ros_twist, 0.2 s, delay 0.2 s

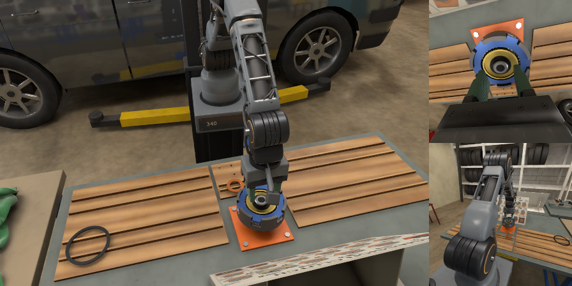R 556 39 128, 0 0 -100, 10 -99 0, 48. Base. Camera 1009 -102 673, -77 5 -64, 11 99 -5

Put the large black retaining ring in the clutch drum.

twist: {linear: {x: 0.000, y: 0.000, z: 0.000}, angular: {x: 0.00, y: 0.00, z: 0.00}}
gripper: {position: 0.048}
cmd_vel: {linear: {x: 0.041, y: 0.000}, angular: {z: 0.00}}
